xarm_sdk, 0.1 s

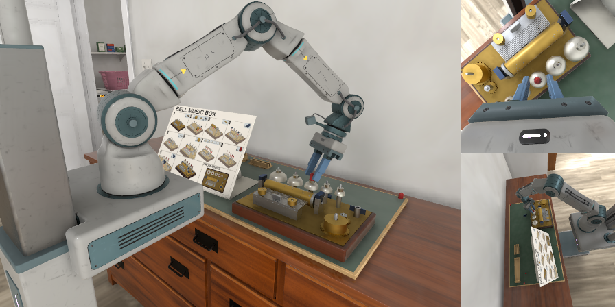R 508 -252 131, -33 24 -91, 58 81 0, 36. Base. Camera -273 -589 462, 72 62 -31, 65 -76 0
arm.set_servo_cartesian([508.4, -252.0, 130.9, 180.0, -24.0, 144.3])
arm.set_gripper_position(276)
base.move(0.0, 0.0, 0.0)

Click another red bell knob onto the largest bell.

arm.set_servo_cartesian([508.2, -252.1, 133.3, 179.9, -23.9, 144.4])
base.move(-0.1, 0.0, 0.0)
